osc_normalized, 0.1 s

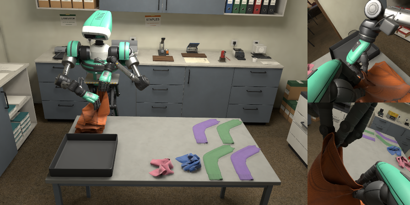R 506 34 180, -29 14 -95, 18 98 9, 0, tips 14 42 125, 24 52 126, 3 49 126, -12 46 122, -28 49 109. L 429 55 274, -8 -24 -97, -99 14 5, 0, tips 14 -40 125, 21 -52 126, 2 -49 126, -13 -47 121, -28 -49 109. Base. Camera 2142 345 1012, -90 5 -44, 4 100 3

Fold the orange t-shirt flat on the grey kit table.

[0.001, -0.011, 0.008, 0.000, 0.000, -0.021, 1.00, 0.000, 0.000, 0.000, 0.000, 0.000, 0.000, 0.000, 0.000, 0.000, 0.000, 0.000, 0.000, 0.000, 0.000, 0.000, 0.000, 0.000, 0.000, 0.000, 0.000, 0.000, 1.00, 0.000, 0.000, 0.000, 0.000, 0.000, 0.000, 0.000, 0.000, 0.000, 0.000, 0.000, 0.000, 0.000, 0.000, 0.000, 0.000, 0.000, 0.000]
